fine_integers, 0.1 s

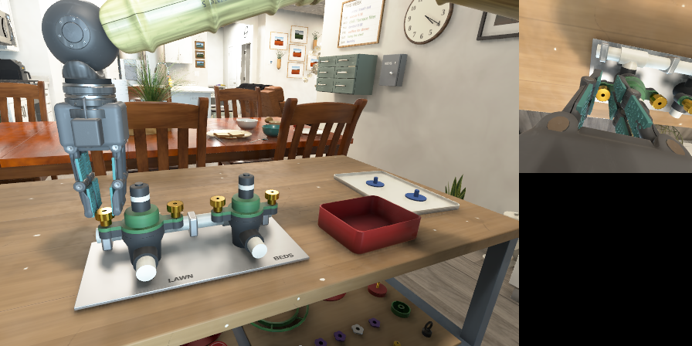R 698 388 918, 0 0 -100, -31 -95 0, 23. Camera 221 424 1105, 79 -53 -31, -55 -83 4
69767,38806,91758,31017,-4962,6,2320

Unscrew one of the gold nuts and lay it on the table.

69836,39419,91731,31338,2143,3,1934
